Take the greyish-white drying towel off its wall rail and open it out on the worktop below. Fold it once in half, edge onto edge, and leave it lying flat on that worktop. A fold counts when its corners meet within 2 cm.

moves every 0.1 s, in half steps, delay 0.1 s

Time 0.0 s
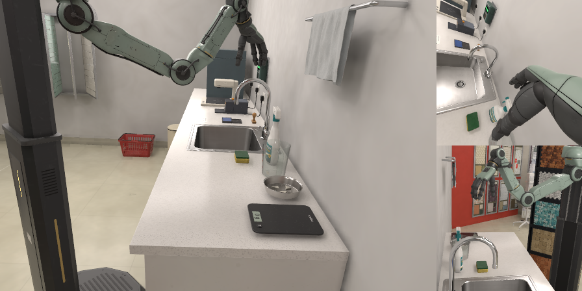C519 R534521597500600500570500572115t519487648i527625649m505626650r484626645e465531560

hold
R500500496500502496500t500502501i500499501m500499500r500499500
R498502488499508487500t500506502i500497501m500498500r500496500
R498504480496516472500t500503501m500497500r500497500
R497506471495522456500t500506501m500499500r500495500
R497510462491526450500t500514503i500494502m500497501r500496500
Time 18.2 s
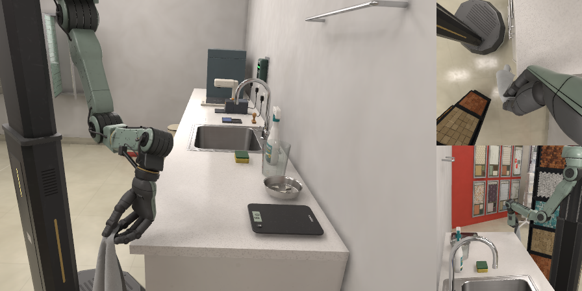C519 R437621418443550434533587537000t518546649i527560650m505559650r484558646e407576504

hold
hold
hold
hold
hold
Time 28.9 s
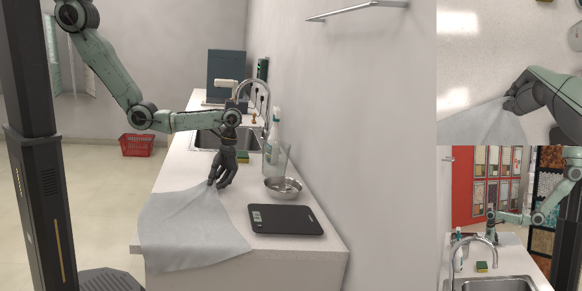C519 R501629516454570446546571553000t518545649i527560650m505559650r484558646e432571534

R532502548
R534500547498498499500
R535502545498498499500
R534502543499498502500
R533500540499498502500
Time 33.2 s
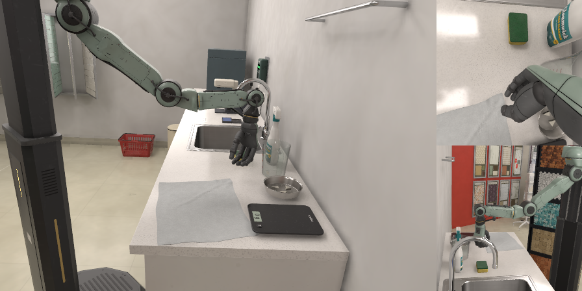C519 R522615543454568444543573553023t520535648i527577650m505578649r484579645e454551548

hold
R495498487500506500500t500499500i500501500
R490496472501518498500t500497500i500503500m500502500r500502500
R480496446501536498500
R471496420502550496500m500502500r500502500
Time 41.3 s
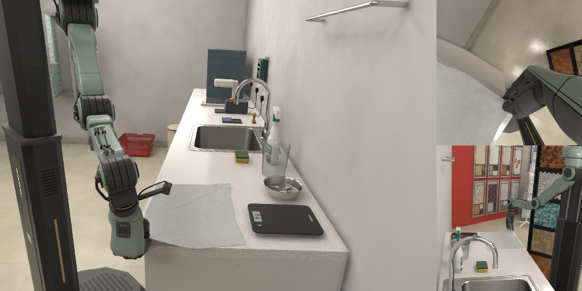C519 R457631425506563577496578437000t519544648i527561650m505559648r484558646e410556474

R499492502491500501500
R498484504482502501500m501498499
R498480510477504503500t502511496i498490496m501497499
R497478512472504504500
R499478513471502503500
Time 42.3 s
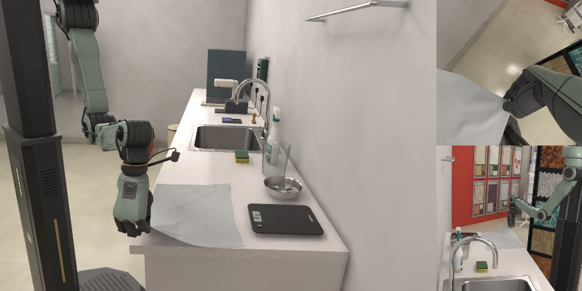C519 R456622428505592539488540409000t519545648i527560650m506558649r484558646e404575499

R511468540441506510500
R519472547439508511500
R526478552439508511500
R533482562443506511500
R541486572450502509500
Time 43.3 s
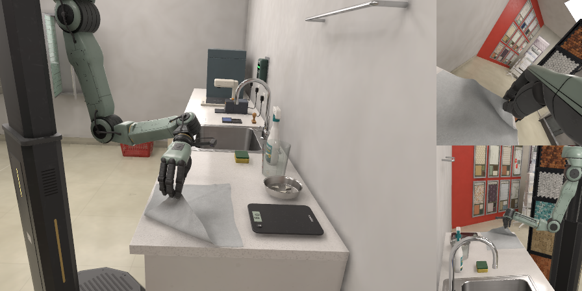C519 R475612461493592461485460410000t519545648i527560650m506558649r484558646e397586534

R554520610493490501500
R544528612496490500500
R535534613496488500500
R521542613497480501500
R507548612504470502500
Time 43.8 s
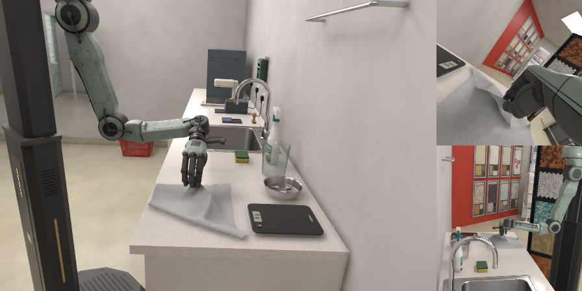C519 R488619491497588454494453412000t519545648i527560650m506558649r484558646e401585540

R494548597506466500500
R486544583507468499500
R489536563506476500500
R494524539506484502500
R499514519504490502500
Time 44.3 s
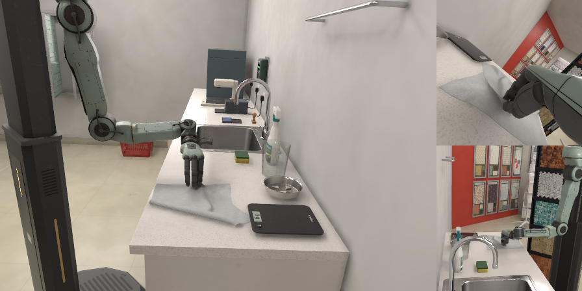C519 R486629513508590457516456412000t518545648i527560650m506558649r484558646e389587543

R500506506
hold
hold
R493500506
R485500511500502500500
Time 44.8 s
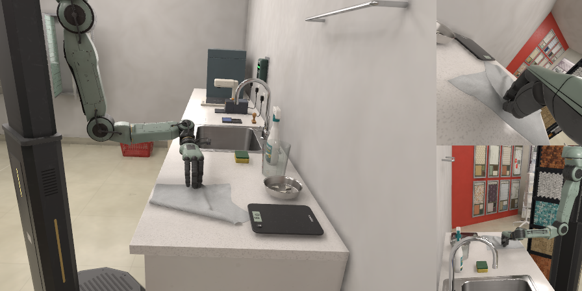C519 R486631515509591459521458412000t518545648i527560650m506558649r484558646e387587543

R474498520498502499500
R463498526498502499500
R456500527498504499500
R454500526496504498500
R452500525496504500500
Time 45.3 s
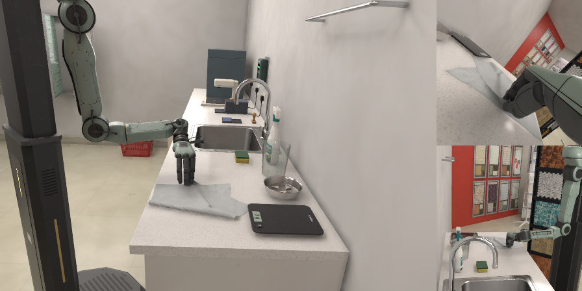C519 R477631521509590457518456412000t518545648i527560650m506558649r484558646e382588542

R450502520497504501500
R449500513497504501500
R446500505497504501500
R447500497496504500500
R448502489496504500500
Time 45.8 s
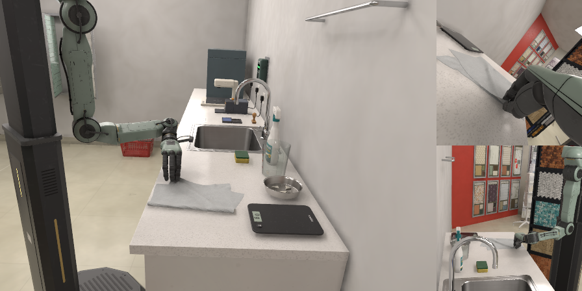C519 R462631525508588453515453413000t518545648i527560650m506558649r484558646e374588539

R452502484497504501500
R456500481498504499500
R467500486
R480500491497502501500
R491500496
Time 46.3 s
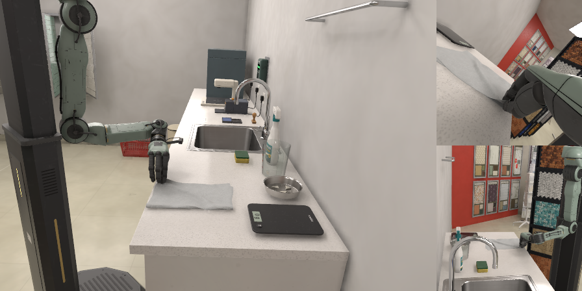C519 R451631521508587451512451414000t518545648i527560650m506558649r484558646e364587534

hold
hold
hold
R497500501
R495500502
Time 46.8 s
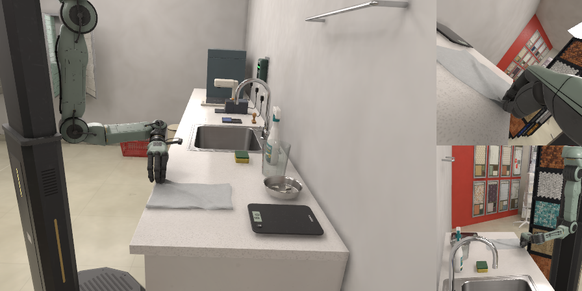C519 R450631521507587450512450414000t518545648i527560650m506558649r484558646e364587533

R490500502
R490502502
R490502502
R493500501
hold
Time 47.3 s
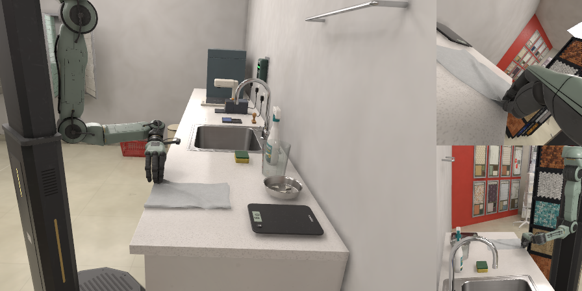C519 R448631522507586450512450414000t518545648i527560650m506558649r484558646e362587532

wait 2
Rt502511497i500492497m500499499r500501500
R499498497t502507499i500498499m500502500r500504500
R500498496t501500500i500508501m500509501r500508500
R500498496t501501501i500506500m500507501
R500498496t501497500i500508499m500509500r500508500
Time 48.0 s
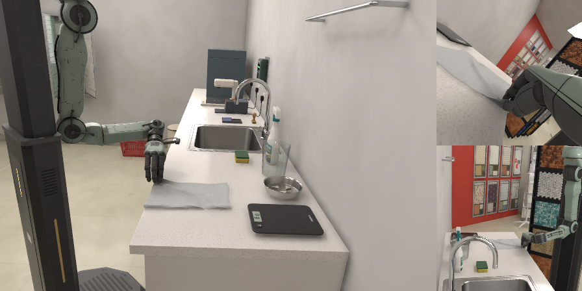C519 R448631521507587450512450414000t519546648i527564650m506563650r484564645e362587532

R502498496t500499500i500503499m500503500r500503500
R501498498t500496500i500505500m500504500r500505500
R501498498t500494500i500506500m500506500r500507500
Rt500494500
Ri500504500
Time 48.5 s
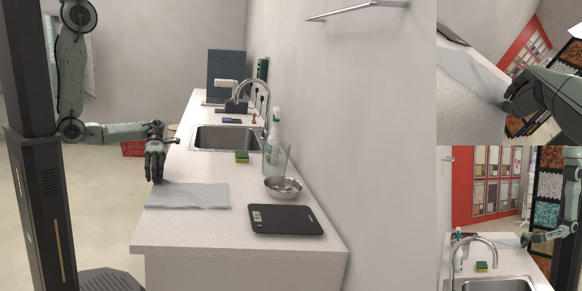C519 R448630520507587450512450414010t519542649i527571650m506571650r484571645e362587532

hold
hold
R499500502
R500500504
R503500514502496501500
R502498525504494500500
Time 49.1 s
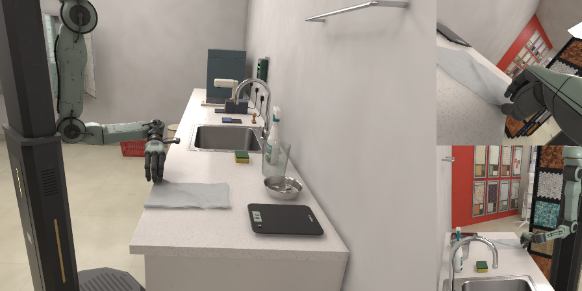C519 R448630521507587450512450414017t519538648i527575650m506575650r484575645e362587532

R504496528506494500500
R508490527508494501500
R520468519514494504500
R536448513520494504500t500498500i500501500m500501500r500501500
R554452506522498505500
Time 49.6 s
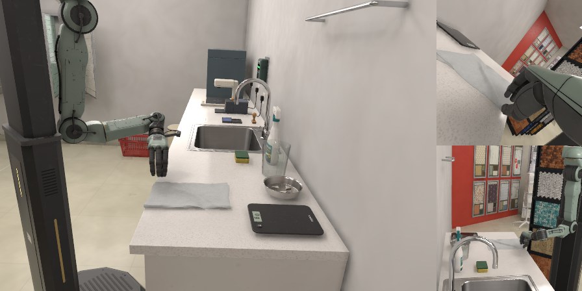C519 R451625528508591459519458411018t519538648i527575650m506575650r484575645e363587532

R572466498520502504500t500498500i500502500m500502500r500502500
R594484494521506502500t500498500i500502500m500503500r500502500
R611498490521510502500t500498500i500502500r500502500
R616504488519512501500t500497500i500503500m500503500r500503500
R616504488519512501500
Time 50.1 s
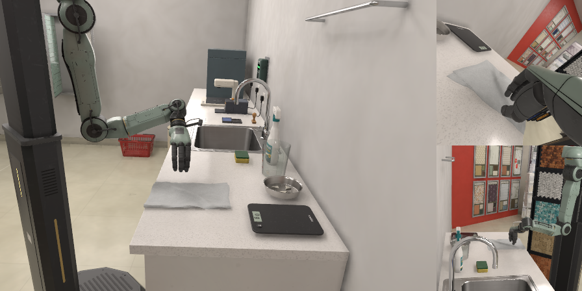C519 R475620527503598479515478403024t519535648i527578650m506578650r484578645e381588542

R614504487519512501500t500496500i500504500m500504500r500504500
R609504488520512500500t501498500i500502500m500502500r500502500
R600504490517510501500t501497500i500503500m500503500r500503500
R584504492513508499500
R559504495509506499500t500497500i500502500m500502500r500502500
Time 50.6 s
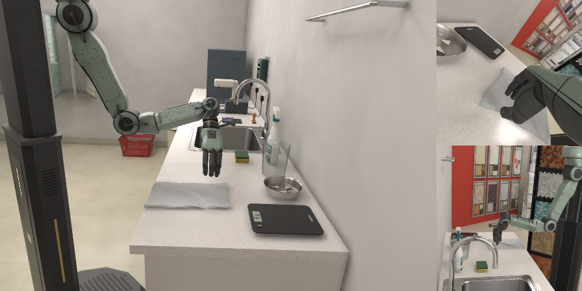C519 R505621525500600496504496400032t520531648i527582650m505582650r484583645e413581546

R534502497506504500500
R513500499t500499500r500501500
R502500501
R499502502501500498500
hold
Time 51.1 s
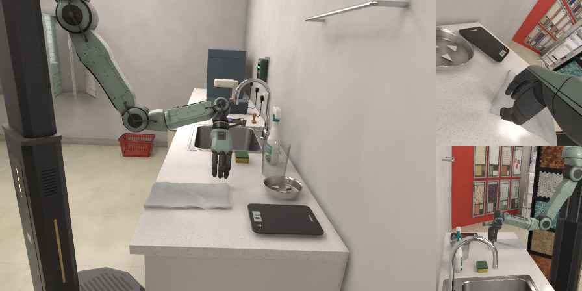C519 R511622524499600500502500400036t520529648i527583650m505583650r484584646e422577545

Rt500501500r500499500
R503506499497502503500t500503500i500499500m500499500
R504512500494506508500t500501500r500498500
R511520500491508516500i500501500m499500500r500498500
R513528499488510519500t500504500i500498500m500499500r500497500
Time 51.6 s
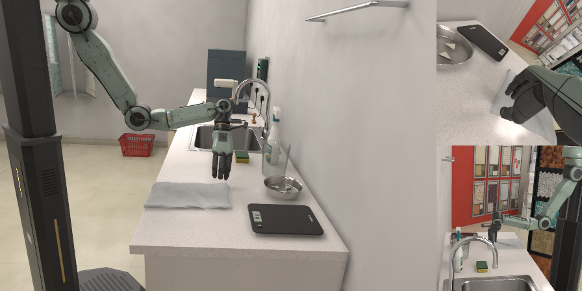C519 R512624524495600497499497400033t520530648i527583650m505583650r484583646e424575546

R514530497489510517500t500501500i500499500m500498500
R512526498489508515500i500501500m501500500
R504522500494504508500t500504499i500498500m500498500
R500518500t500501500i500499500
R498514499500500500500t500501500i500499500m500499500
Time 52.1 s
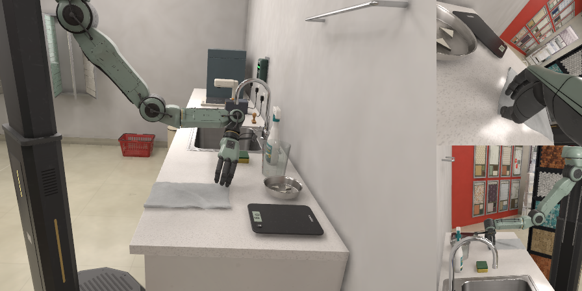C519 R514631524482598490493488401029t520533648i527582650m505581650r484580645e438566549

R500510500t500497500
R500508500t500499500r500499500
Rt501504500i500497500m500499500r500496500
Rt501508499i500495499m500497499
Rt502510498i500494499
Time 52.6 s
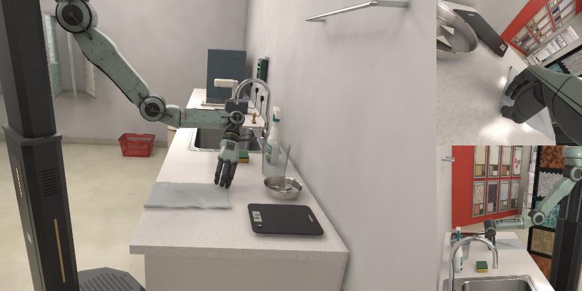C519 R514632524482598490493489401026t519535648i527580650m506580650r484578646e438566549

Rt501496501i500501500m500500501r500503500
Rt500492502i500503501
Rt500489503m500501501
R499504502m500499500r500499500
Rt500495501r500497500
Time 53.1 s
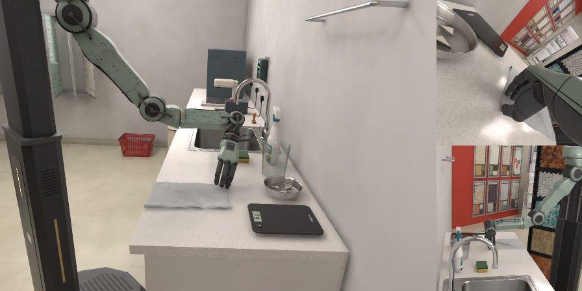C519 R514632523482598490493488401022t519538648i527580650m506579650r484580646e438566549

R499506508t501502500i500497499m500497499r500494500
R498504510t501506499i500495499m500497499
R499504508t501508498i500493498m500496498
Rt501506498m500497499r500498500
Rt501505499i500496500
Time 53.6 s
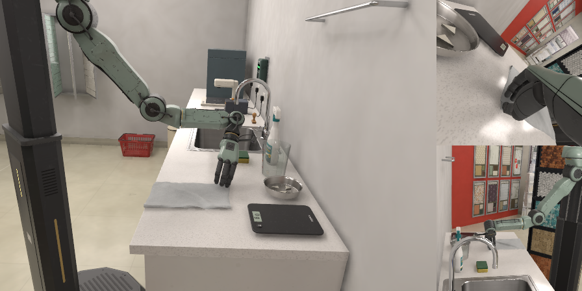C519 R514633525482598490493488401011t520545646i527574648m506575649r484574646e438566549

R500500500i500498500m500499500
Rt500499501i500500501r500499500
Rt500495502i500502501m500500501r500498500
Rt499494502
Rm500499501r500498500
Rr500498500
hold
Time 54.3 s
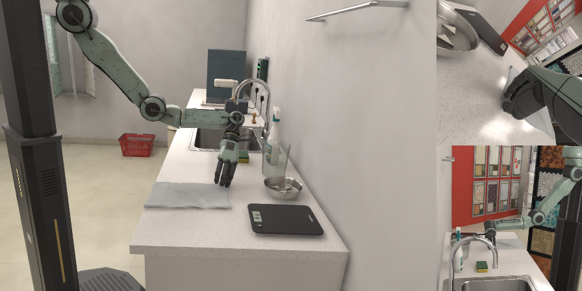C519 R514633525482598490493488401009t520545647i527573649m506574649r484571646e438566549

R500502500506500500500
R501504498513500499500t500496501
R500502496520500500500
R498500495522500499500
R497502497520500498500t500496501m500502500r500503500
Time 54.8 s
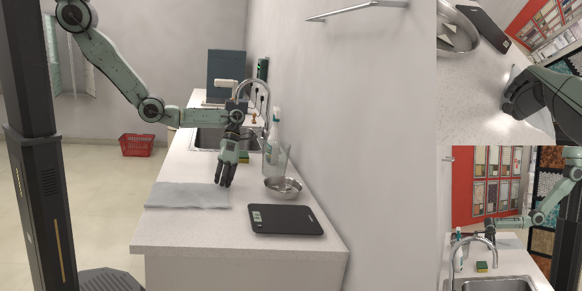C519 R514632525483598500493499400013t520541648i527574649m506573650r484569646e437567547

R497502501515500500500t500496501i500502501r500506500
R497504507508500501500r500506500
R495504511
R496506509502500501500
R498506506i500501500
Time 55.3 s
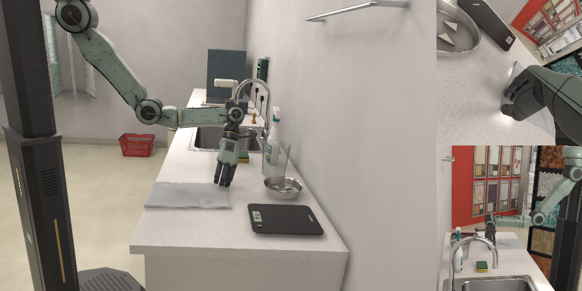C519 R514632526484598509493508401018t520538649i527575650m506575650r484576646e436568545

hold
hold
R498506504493500501500
R500506506484500502500i501501501
R499506508481500503500i501502501
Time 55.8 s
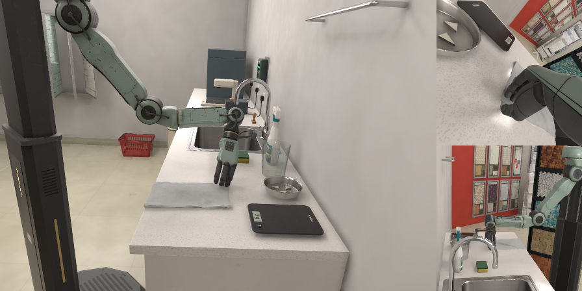C519 R514632526483598505493504400018t520537649i527575650m506575650r484576646e436568545

R500506506484500502500
hold
hold
hold
R499504497497500501500t500502500i500498500r500497500
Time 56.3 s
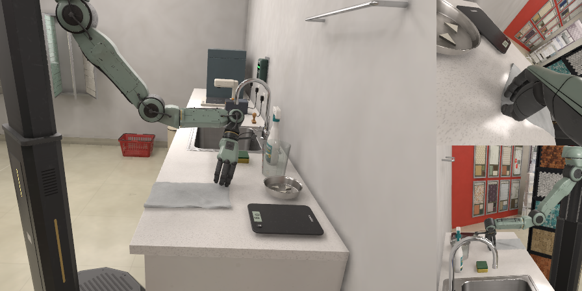C519 R514632527483598497493495400019t519537649i528575650m506575650r484576646e437567548

R499506497496500500500t501506499i500496499m500499500r500494500
R497506501493502501500t501511497i499494498m500497499r500494500
R497506503488504502500t502513496i499493498m500496499r500496500
R498504504490506502500t501510497r500498500
R500502504495508502500
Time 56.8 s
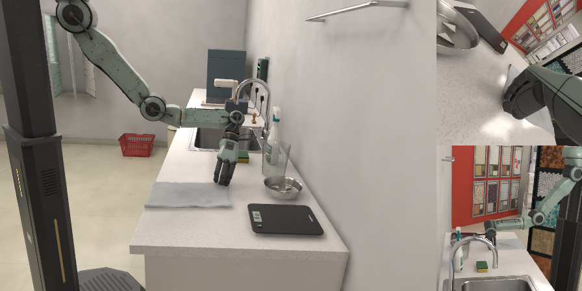C519 R514633527482598491491489401003t520548646i527569648m506572649r484570646e438566550

R500502504496510500500i500498500m500499500r500499500
R498502504496512500500t500499501i500499500r500499500
Rt500500501i500498500r500498500
Rt500497501i501500500
Rt500498501r500498500
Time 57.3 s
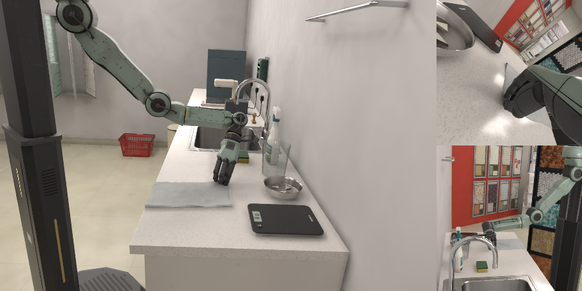C519 R514633527481597489483486403001t520550646i527568649m506570649r484568646e443562551

Rt500499500i500498499m500499500
Rt500501500
Rt500503499i500497499m500498500
R502500501504496495500t500504499i500496499
R506500502508492491500
R512500503508494486500t500504499
R518500503506498485500t501505499i500495499m500499500r500499500
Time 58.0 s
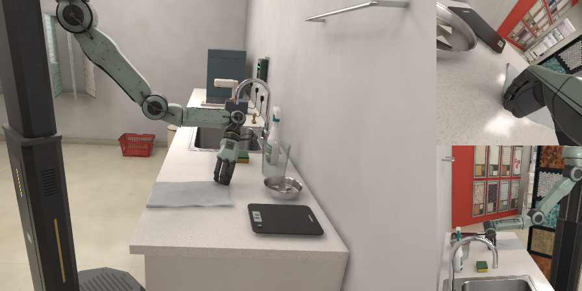C519 R515633528486599492486490401000t520550646i527568649m506568649r484566646e440565550

R522502505504498486500t500501500i500497500
R521502507503498488500t500498501i500499500m500501500
R511500505501500492500t500500501i500498499m499500500r500499500
R504502502t500502500i500497499m500499500
Rt500501500i500498500r500499500
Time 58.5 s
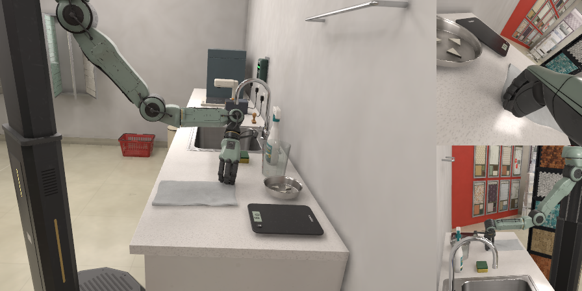C519 R519633529496600495486494401000t520548647i527566649m505568649r484565646e438566550

Rt500501499r500499500
Rt500502499r500499500
R500498500t500501500i500499500r500501500
R499494502t500497501i500502500m500502501r500504500
R499494502501500498500t500493501i500505500m500504501r500508500
R500494500502500496500t500494501i500504501m500502501r500505500
